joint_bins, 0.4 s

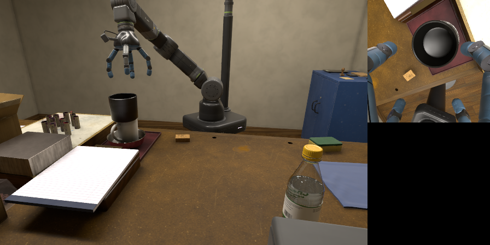R joints -48 -49 -77 69 133 -101 -21, 129 -497 282, 23 -9 -97, -86 44 -24, 124, tips 0 -70 146, 70 1 147, 0 70 147, -70 0 147. Camera 979 -807 404, -79 51 -34, 55 84 -1

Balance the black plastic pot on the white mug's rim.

done
